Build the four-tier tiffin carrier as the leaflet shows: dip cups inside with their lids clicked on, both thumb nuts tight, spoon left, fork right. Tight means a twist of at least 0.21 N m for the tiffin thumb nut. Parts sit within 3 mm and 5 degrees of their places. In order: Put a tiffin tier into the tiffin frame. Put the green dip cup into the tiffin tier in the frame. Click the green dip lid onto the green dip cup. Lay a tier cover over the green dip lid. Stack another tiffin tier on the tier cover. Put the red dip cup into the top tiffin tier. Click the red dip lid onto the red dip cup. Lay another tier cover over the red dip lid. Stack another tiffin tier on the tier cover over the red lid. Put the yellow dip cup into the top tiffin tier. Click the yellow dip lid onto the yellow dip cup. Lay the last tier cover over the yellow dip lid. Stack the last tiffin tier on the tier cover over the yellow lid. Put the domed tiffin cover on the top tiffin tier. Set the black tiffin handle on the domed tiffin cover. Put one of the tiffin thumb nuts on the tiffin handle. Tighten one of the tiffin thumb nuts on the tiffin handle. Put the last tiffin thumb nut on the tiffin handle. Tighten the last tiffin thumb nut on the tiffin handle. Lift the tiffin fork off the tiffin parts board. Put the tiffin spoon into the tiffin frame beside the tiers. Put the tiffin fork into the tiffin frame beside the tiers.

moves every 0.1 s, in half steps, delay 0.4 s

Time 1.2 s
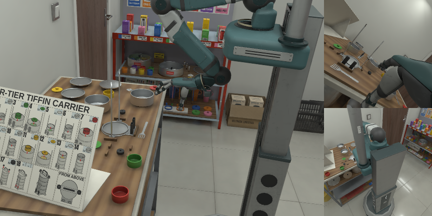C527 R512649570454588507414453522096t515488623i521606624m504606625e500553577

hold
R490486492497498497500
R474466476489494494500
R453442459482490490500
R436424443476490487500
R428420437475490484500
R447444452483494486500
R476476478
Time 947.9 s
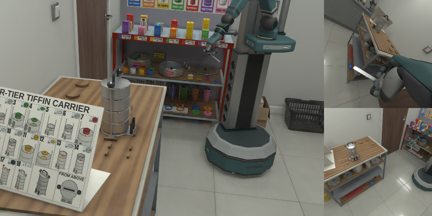C527 R576650737494600495424493435002t518532606i519552608m507544564e649541804

hold
hold
hold
B501500499
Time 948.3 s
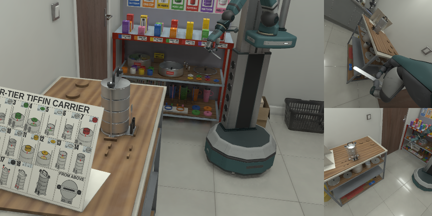C527 R576646737494600495424493435002t518532606i519552608m507544564e648536803

R500498500 B505500497
B510500494
B516500490
B522500485
B529500481
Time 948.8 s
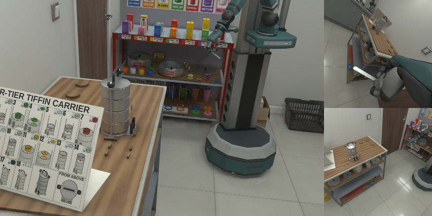C527 R576646737494600495424493435002t518532606i519552608m507544564e648536803

B534499478
R498500498 B539499475
B544499473
B549499470
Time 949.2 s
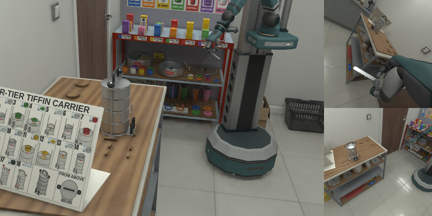C527 R574646733494600495422492438002t518532606i519552608m507544564e648536795

B554498466
B558498463
B562498462
R500500500 B566498460
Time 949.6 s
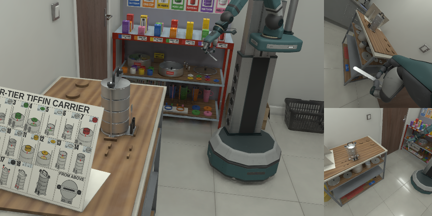C527 R570646726494600496418493443002t518532606i519552608m507544564e647536785

B569497457
B572497454
B573497454
B575497454
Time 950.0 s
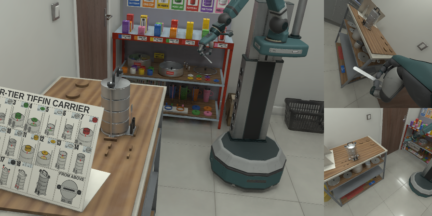C527 R562646714493600496413493452002t518532606i519552608m507544564e645536765

B577496452
B578496451
B578496452
B578496453
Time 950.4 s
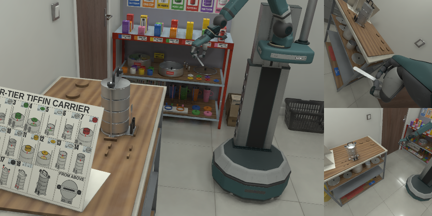C527 R550646702493600497407493463002t518532606i519552608m507544564e639536741

B578496453
B577497454
B575497455
B573497454
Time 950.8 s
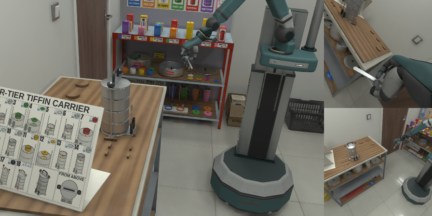C527 R536646689493600498403493477002t518532606i519552608m507544564e630536716

B571497454
Rt499501500i501496497 B568497458
B565497460
B561497463
